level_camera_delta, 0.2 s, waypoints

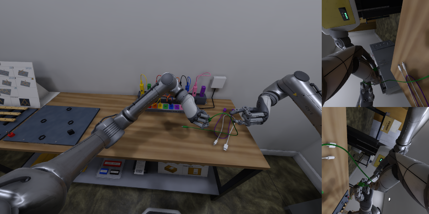R 314 368 338, -97 24 7, -8 0 -100, 15, tips 15 28 134, 16 73 136, 7 47 80, -11 44 71. L 212 406 349, 88 47 -6, 8 0 100, 3, tips 18 -38 122, 19 -65 123, 7 -49 68, -11 -46 60. Base. Head 4 42. Camera 556, 0 68 74, 100 0 0

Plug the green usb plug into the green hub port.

R496501501500500500500t500500500i500500500m500500500r500500500 L500500500500500500497t500486494i502513494m500501501r500500500 B500500500 E500500
